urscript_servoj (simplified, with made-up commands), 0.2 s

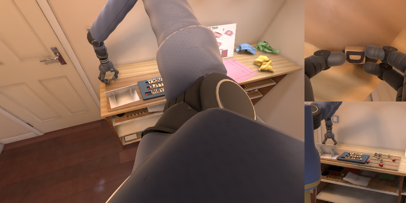R joints -62 136 22 91 -42 19 59, 783 -553 28, 1 0 -100, 28 96 0, 29, tips 0 -27 159, 15 25 160, -15 25 160. Torso joints 739. Base. Head -59 51. Camera 96 -73 709, 32 -54 -78, -86 -52 0
servoj([-1.0747, 2.3676, 0.3826, 1.5830, -0.7331, 0.3254, 1.0247])
rq_move(206)
set_thumb([0.000, -0.027, 0.159])
set_index([0.015, 0.025, 0.160])
set_middle([-0.015, 0.025, 0.160])
set_torso([0.739])
set_base([0.000, 0.000, 0.0000])
set_head([-1.0263, 0.8887])

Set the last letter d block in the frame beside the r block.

servoj([-1.0756, 2.3676, 0.3825, 1.5828, -0.7328, 0.3252, 1.0248])
rq_move(232)
set_thumb([0.000, -0.025, 0.158])
set_index([0.015, 0.022, 0.159])
set_middle([-0.015, 0.022, 0.159])
set_base([0.000, 0.000, 0.0002])
set_head([-1.0241, 0.8887])
